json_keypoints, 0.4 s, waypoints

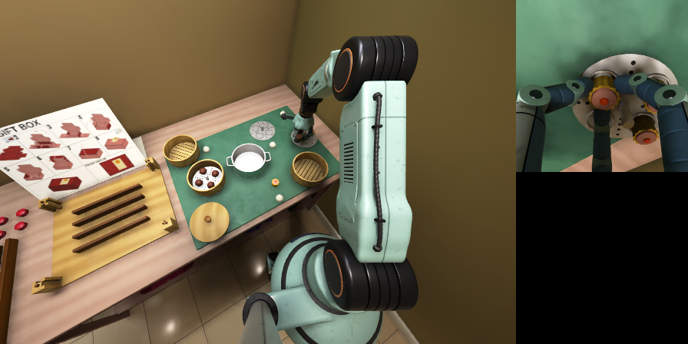R 562 -91 37, 0 0 -100, 61 -80 0, 25, tips 0 -18 146, 19 11 146, -18 10 146. Base. Camera 33 199 705, 48 -8 -87, -16 -99 0
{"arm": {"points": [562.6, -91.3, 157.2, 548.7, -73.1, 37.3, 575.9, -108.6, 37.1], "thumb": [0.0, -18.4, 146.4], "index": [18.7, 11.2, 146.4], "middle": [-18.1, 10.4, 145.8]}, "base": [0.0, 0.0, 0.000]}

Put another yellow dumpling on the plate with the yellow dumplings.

{"arm": {"points": [562.6, -91.3, 156.2, 548.0, -72.2, 36.3, 576.6, -109.6, 36.1], "thumb": [0.0, -20.9, 146.3], "index": [20.8, 12.0, 146.4], "middle": [-19.9, 11.6, 145.9]}, "base": [-0.2, 0.0, 0.000]}
